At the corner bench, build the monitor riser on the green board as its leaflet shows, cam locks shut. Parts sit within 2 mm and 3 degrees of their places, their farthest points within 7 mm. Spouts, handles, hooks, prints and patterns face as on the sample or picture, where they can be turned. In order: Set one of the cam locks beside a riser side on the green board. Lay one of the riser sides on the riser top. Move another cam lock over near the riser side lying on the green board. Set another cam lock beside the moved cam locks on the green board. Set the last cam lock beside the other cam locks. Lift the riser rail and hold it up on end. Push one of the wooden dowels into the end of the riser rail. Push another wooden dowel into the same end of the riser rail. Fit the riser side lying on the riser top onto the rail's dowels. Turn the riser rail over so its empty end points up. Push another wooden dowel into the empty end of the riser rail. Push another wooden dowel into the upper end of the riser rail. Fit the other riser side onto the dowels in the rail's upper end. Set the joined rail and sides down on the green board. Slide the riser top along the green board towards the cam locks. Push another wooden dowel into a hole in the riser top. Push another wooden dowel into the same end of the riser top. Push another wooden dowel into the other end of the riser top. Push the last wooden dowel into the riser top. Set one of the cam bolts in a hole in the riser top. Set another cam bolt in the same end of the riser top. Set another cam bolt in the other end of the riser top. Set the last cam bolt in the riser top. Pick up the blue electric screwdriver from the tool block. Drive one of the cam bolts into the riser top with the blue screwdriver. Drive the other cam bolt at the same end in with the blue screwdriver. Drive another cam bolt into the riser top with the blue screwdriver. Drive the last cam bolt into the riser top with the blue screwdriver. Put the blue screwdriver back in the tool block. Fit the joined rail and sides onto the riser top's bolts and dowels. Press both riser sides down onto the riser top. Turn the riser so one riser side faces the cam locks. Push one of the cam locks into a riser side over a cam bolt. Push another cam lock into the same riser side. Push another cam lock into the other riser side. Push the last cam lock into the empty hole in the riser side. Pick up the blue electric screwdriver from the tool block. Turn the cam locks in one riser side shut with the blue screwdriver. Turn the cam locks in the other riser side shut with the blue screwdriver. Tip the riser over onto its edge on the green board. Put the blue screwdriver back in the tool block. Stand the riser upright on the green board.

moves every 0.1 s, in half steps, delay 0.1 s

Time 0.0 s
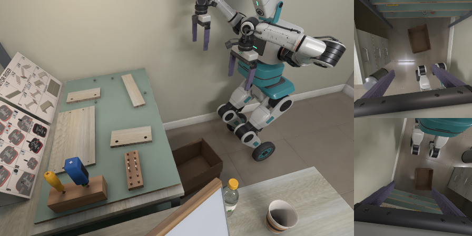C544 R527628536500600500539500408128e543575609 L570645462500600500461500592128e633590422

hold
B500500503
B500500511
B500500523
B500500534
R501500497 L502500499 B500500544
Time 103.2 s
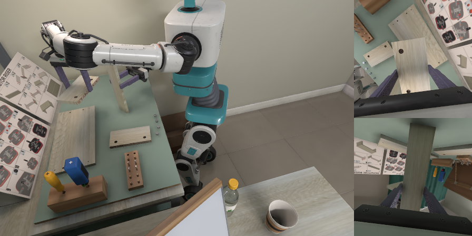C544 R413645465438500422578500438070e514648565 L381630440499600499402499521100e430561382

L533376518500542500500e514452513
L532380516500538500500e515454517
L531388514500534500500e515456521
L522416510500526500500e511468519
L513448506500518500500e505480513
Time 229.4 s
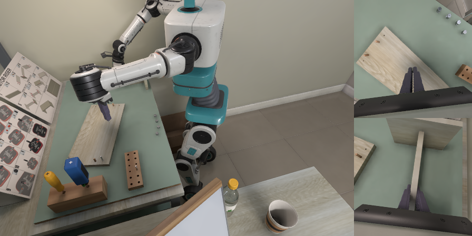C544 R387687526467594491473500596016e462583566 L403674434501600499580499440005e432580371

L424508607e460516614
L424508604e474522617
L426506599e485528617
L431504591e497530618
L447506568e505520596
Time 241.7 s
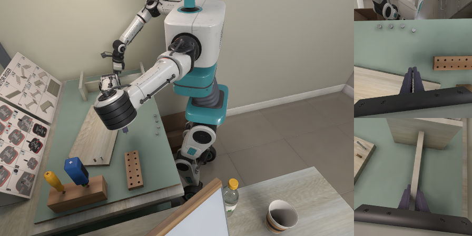C544 R387687526467594491473500596016e462582566 L430673414500600499539499408005e457583344

L462504622
L460506621
L458508622
L457508620e441504618
L456506619
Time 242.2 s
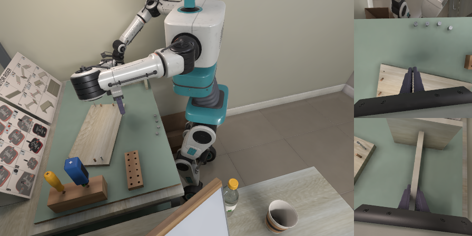C544 R387687526467594491473500596016e462583566 L418675451500600499539499408005e427583381

L457506616
L465506599
L474504571
L483502538
L494500513
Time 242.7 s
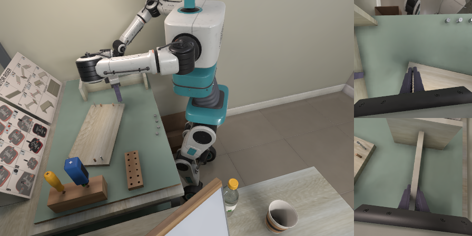C544 R387687526467594491473500596016e462583566 L410677474500600500539500408005e422586402

L498500501
hold
hold
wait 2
L499502498
hold
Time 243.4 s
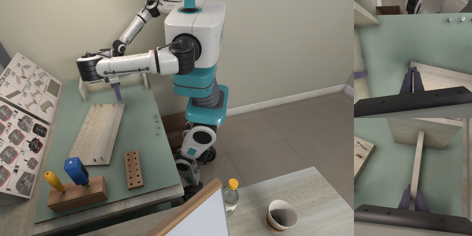C544 R387687526467594491473500596016e462583566 L410677474500600500539500408005e422587404

hold
hold
L496504498
L494508497
L490512494
L488514495
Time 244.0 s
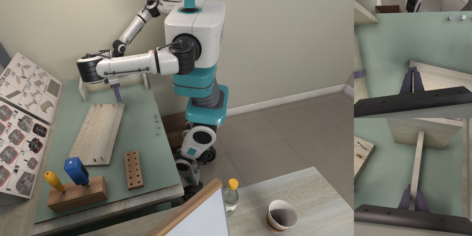C544 R387687526467594491473500596016e462583566 L409678474500600500539500408005e422587403

L491514496
L496512498
L500510500
L500508500
L500508500
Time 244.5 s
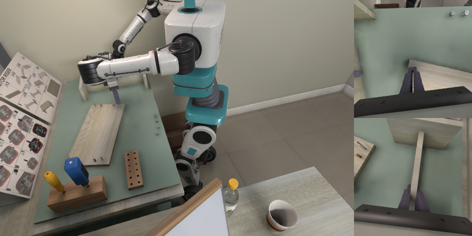C544 R387687526467594491473500596016e462583566 L407681473500600500539500408005e422589403

L500510500
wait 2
L501510502
L501508502
L501506502
L503506501
hold
L502504499
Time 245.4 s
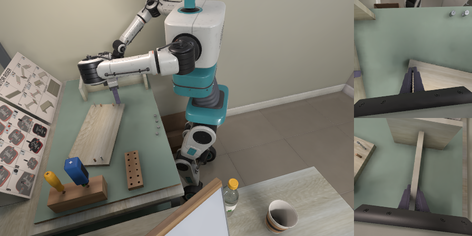C544 R387687526467594491473500596016e462583566 L407681473499600500539500408005e422589403

L500504500
L498504501
L499504503
hold
L501506502
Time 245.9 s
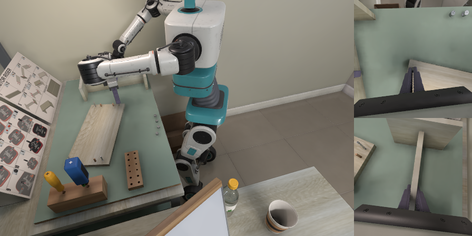C544 R387687526467594491473500596016e462583566 L407681473500600500539500408005e422589403

hold
L501508502
L501510502
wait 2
L501508502
L503506501
L504504502
L504502502
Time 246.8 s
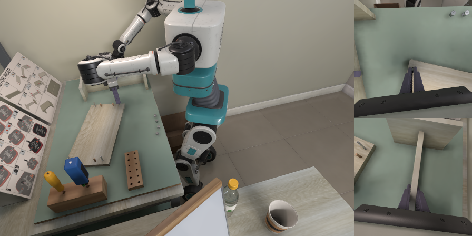C544 R387687526467594491473500596016e462583566 L407681473499600500539500408005e422589403

L504504502
L503504501
hold
L503502498
L503500498
L502500496
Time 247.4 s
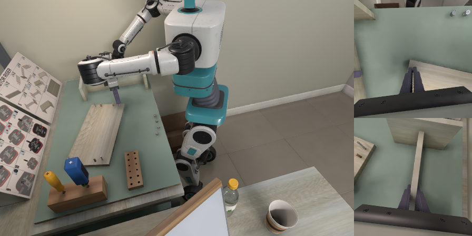C544 R387687526467594491473500596016e462583566 L407681473499600500539501408005e422589403

L502502496e499494503
L501504497
L501502497
L500500496
L500502496
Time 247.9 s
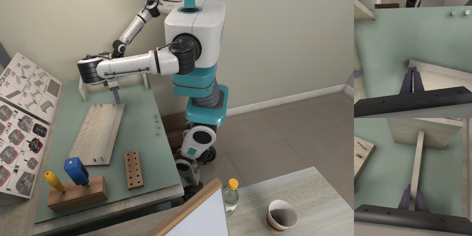C544 R387687526467594491473500596016e462583566 L407681473499600501539501408005e422589403

hold
L498502497
L496502498
hold
L496500498
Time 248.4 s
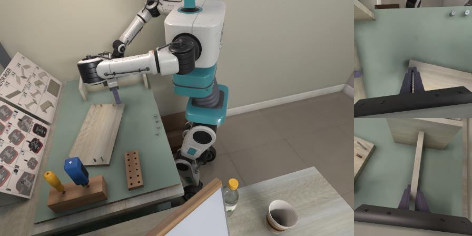C544 R387687526467594491473500596016e462583566 L407681473500600501538501408005e422589403

L497502499
L497504499
L498502501
L498500501
hold
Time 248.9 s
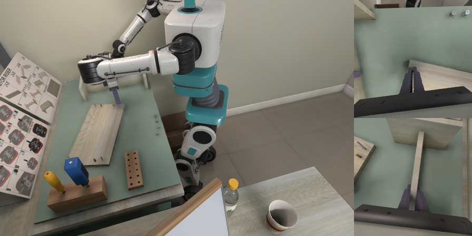C544 R387687526467594491473500596016e462583566 L407681473500600500539500408005e422589404

hold
L499500503
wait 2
L501498502
L501502502
L500506500
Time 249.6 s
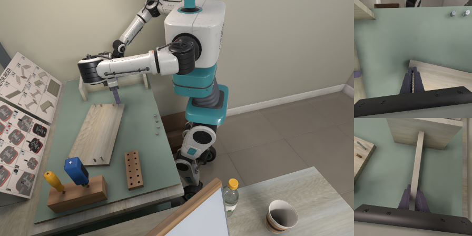C544 R387687526467594491473500596016e462583566 L407681473500600500539500408005e422589404

L502506499
L501506497
hold
hold
hold
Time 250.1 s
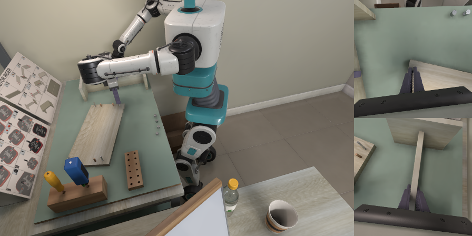C544 R387687526467594491473500596016e462583566 L407681473499600500539501408005e422589404

L502506499499510498500
L502506499499526498500
L502504499500548500500
L500504500500566500500
L500504500500578500500e499496503
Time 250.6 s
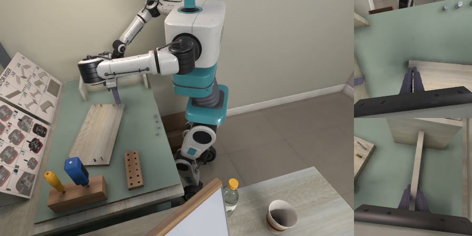C544 R387687526467594491473500596016e462583566 L407681473500600500513500401005e422589404

L500504500500582500500
L500504500500584500500
L502504499500582500500
L502504499500568500500e500496500
L502504499499552498517
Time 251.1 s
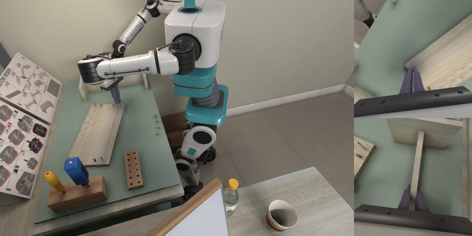C544 R387687526467594491473500596016e462583566 L407682473500600500442500419005e422588404

L500504500499532498500
L499504498500514500500
L501500497
L501490497500500500540
L500466500500498500540
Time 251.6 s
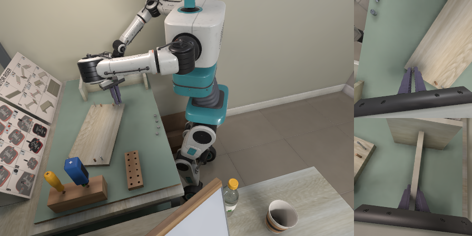C544 R387687526467594491473500596016e462583566 L407682473500600500427500432021e422588404

L499444498500494500538
L498426485498482501500
L500416472499466503500e506448462
L499402459499450503500e510438454
L499392450499440503500
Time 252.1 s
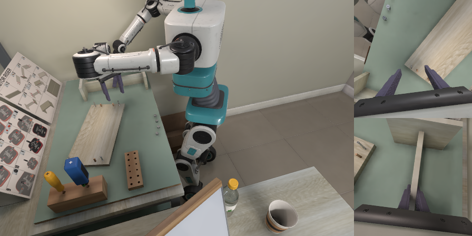C544 R387687526467594491472500596016e462583566 L407665470498600500437499422080e423579398

L498386445500434504500
L499390443500432504500
L498406434500428504500e530452441
L498428422502424503500e536460435
L500458405503418505500
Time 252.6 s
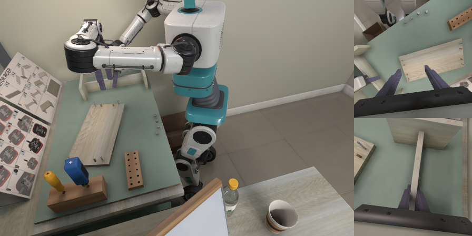C544 R387687526467594491473500596016e462583566 L407636454494600499496499400080e429564382

L499484392504412507500
L498496385504410507500
L498500385507410508500
L500500384508408509500e572524416
L499500383510408508500e577526425
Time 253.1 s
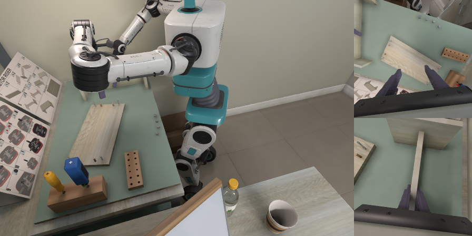C544 R387687526467594491472500596016e462583566 L407630425488599498571507430080e444566357

L499500383510410508500
L499500383510410508500
L500500384512410509500
L500500384513410511500
L499500383513410511500
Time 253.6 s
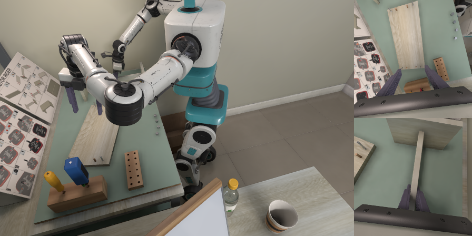C544 R387687526467594491472500596016e462582566 L407630392482598496598518511080e467576339

L497500384515410510500
L497500388516412511500e564542486
L498498394516412511500e552538490
L499498408519412512500e545534494
L500500417520412511500
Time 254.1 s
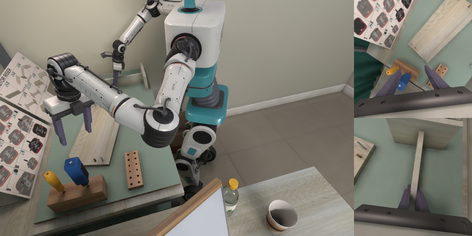C544 R387687526467594491473500596016e462583566 L406630361476597494552518584080e487588333

L498500425520416511500
L498500434519422512500
L500500452513442511500
L499500470509464507500
L498498485504484502500
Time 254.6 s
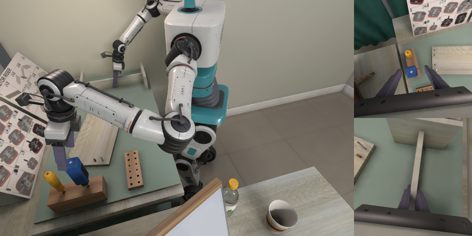C544 R387687526467594491473500596016e462583566 L407630341470595492480502598080e495593333

hold
hold
hold
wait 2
L499500503
hold
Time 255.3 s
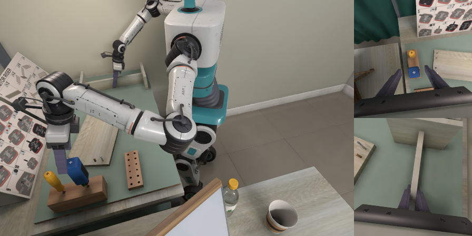C544 R387687526467594491473500596016e462583566 L406630339470595492473500596080e495593333

hold
hold
L500512500
L500528500e505510501
L499544503499502498500e505510501
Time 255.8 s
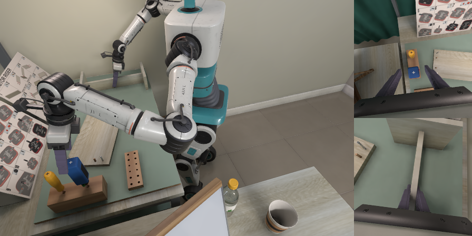C544 R387687526467594491473500596016e462583566 L406631340470595492473500596080e495593333

L499556503e510508501
L500562500e514506501
L500562500e514508501
L500564500500500500500
L500564500
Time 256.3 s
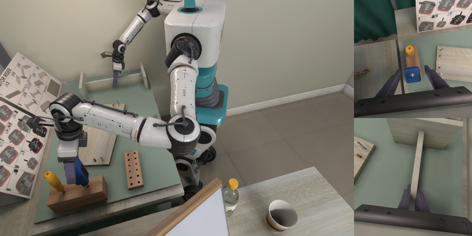C544 R387687526467594491473500596016e462583566 L406648340471595491474501597080e498596333

L502554499
L500538500500500500460
L500522500500500500460
L500508500500500500460
L500500500500500500460
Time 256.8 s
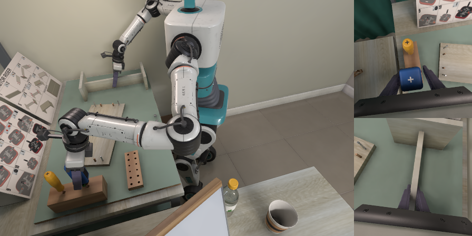C544 R387687526467594491473500596016e462583566 L406659340471595491474501597057e500596333

L500500500500500500460
L498500501500500500490
L498498501500500500490
L498496501501500502490
L498488501
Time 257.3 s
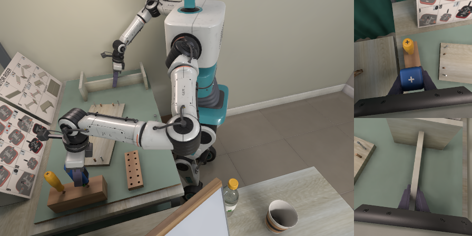C544 R387687526467594491473500596016e462583566 L406659340471595491474501597042e500595333

L499472503
L499456503e498504501
L498446501e494504501
L498440501e491500501
L497440502e484496500
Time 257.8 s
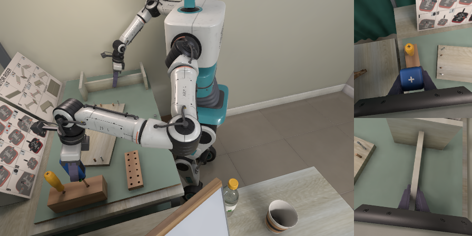C544 R387687526467594491472500596016e462583566 L406649340471595491474501597042e499596333

L494446506500502500500
L484460516
L475476529500502500500
L463488540500504500500
L456498547500506500500
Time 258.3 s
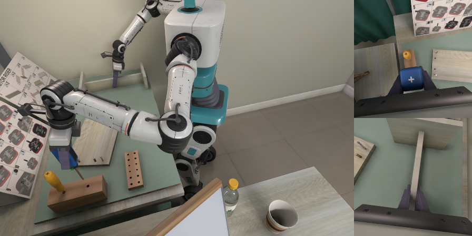C544 R387687526467594491472500596016e462583566 L402638345471595492476500597042e493593333

L452500549500508500500
L453500551501508502500
L455500550501506502500
L455500550501506502500
L453500551500506500500
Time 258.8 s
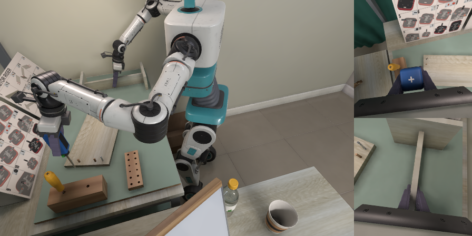C544 R387687526467594491472500596016e462583566 L389638358470595494482500598042e480584335

L453500551500506500500
L453500551501506502500
L454500548501506502500
L459504545501506502500e457474525
L467510538501506502500e462482522
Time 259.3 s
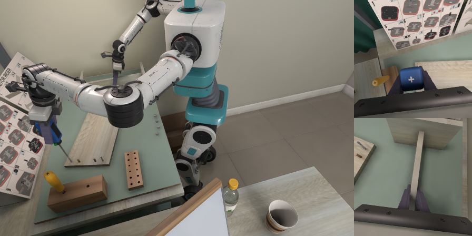C544 R387687526467594491472500596016e462582566 L376639372470595496488500599042e465577340

L478518522e478496513
L492532510e488500507
L497526502
R500500500 L498516501
hold
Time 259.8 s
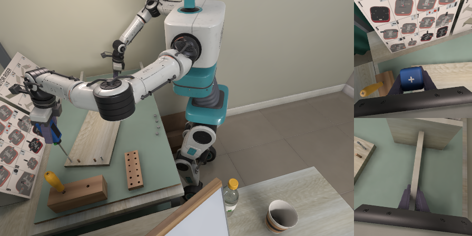C544 R387687526467594491472500596016e462583566 L371645376469595497490500599042e459575344

hold
hold
L502502499
L502504499
L503506501
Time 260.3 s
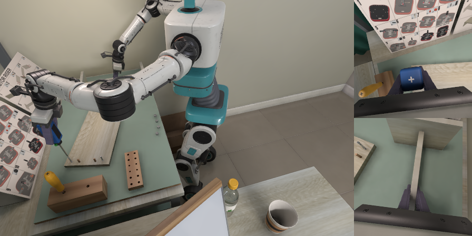C544 R386687526467594491472500596016e462583566 L372646376469595497490499599042e459575344

L501508502
L500512500
L500512500
L502514499499500498500
L502516499
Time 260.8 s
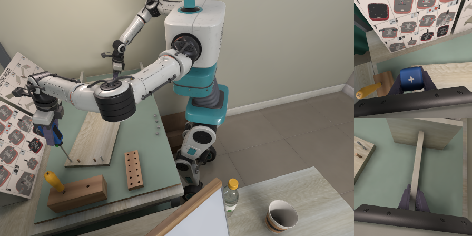C544 R387687526467594491472500596016e462583566 L372648377469595497490500599042e459576344

hold
hold
hold
hold
L500494500
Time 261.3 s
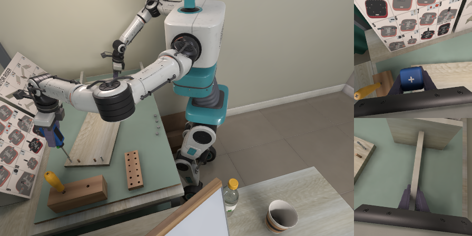C544 R386687526467594491472500596016e462583566 L372650376470595497490500599042e458576344

L500490500
L500482500
L500476500
L500480500
L500488500
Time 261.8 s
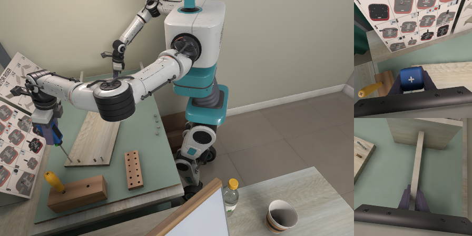C544 R386687526467594491472500596016e462583566 L372645376470595497490500599042e459575344

L500494500
hold
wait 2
L499502503
L498506504
L497508502
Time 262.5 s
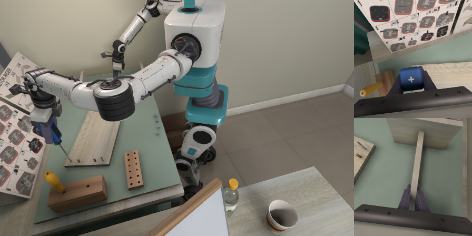C544 R386687526467594491472500596016e462583566 L371645377470595497490500599042e458575344

L497508502
L499508503
L501508502
L500506500
L500504500
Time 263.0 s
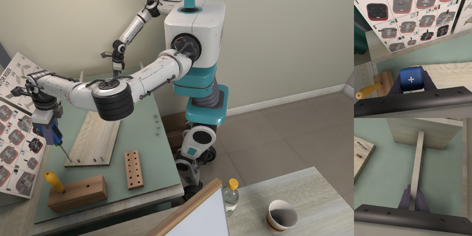C544 R386687526467594491472500596016e462583566 L371647377470595497490500599042e458575344

L500506500
hold
hold
L503506498
hold
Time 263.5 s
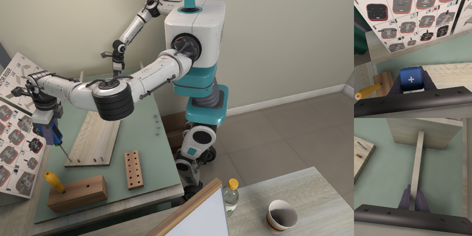C544 R386687526467594491472500596016e462583566 L371648377469595497490500599042e458575345

L504506495
L504504495
hold
L502496499
hold
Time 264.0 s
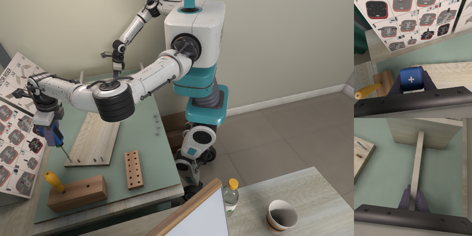C544 R386687526467594491472500596016e462583566 L372649377470595497490500599042e458576344

L502500499
L500504500
L500508500
hold
hold
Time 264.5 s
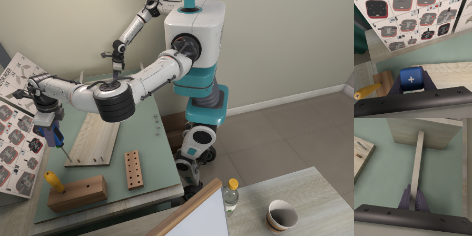C544 R386687526467594491472500596016e462583566 L372650376470595497490500599042e458576344

hold
L500494500
L500490500
L502482499
L502474499
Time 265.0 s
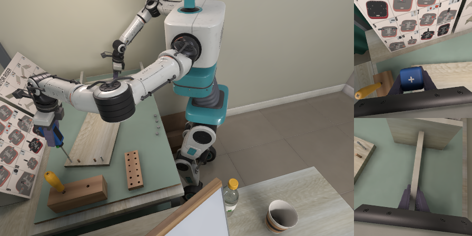C544 R386687526467594491472500596016e462583566 L372648376470595497490500599042e459576344

L503462498
L508454493
L526462473500498500500
L546476452500494500500
L564482430500490500500
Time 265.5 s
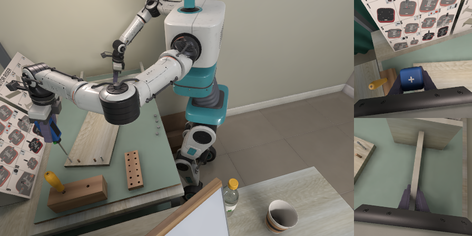C544 R386687526467594491472500596016e462583566 L376639372469595497488500599042e462576342

L577482418499490498500
L584482414499490498500
L584482414500488500500e587558482
L577486418500490500500e577556490
L568494430501492497500e561544497
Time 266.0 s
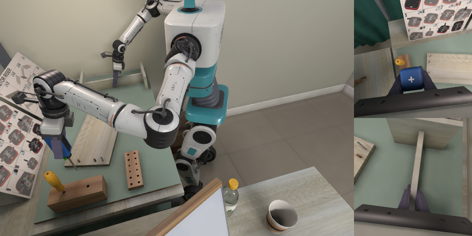C544 R386687526467594491472500596016e462583566 L398634349469595494478499598042e486588333

L548510451498494497500
L524524474499496498500
L509532488
L502534496
L500532500
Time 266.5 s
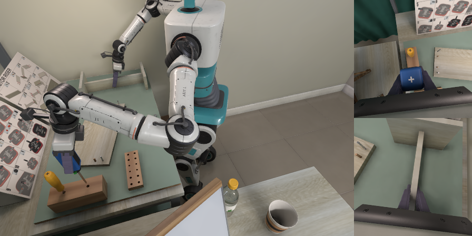C544 R386687526467594491472500596016e462583566 L407639340471595492475500597042e497596333

L500526500
L500516500
L500510500
hold
hold
